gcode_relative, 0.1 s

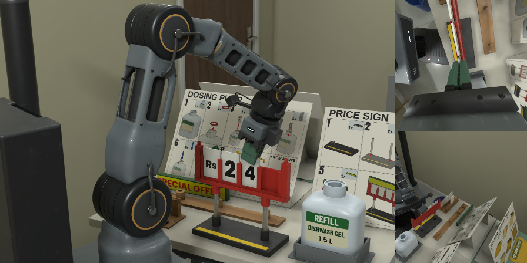R 426 72 217, -9 33 -94, 96 27 0, 2. Camera -455 -869 663, 59 76 -29, 79 -62 -2

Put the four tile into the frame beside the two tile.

G91 G1 X0.3 Y0.3 Z-0.2 A0.0 B0.0 C0.0 S22.1
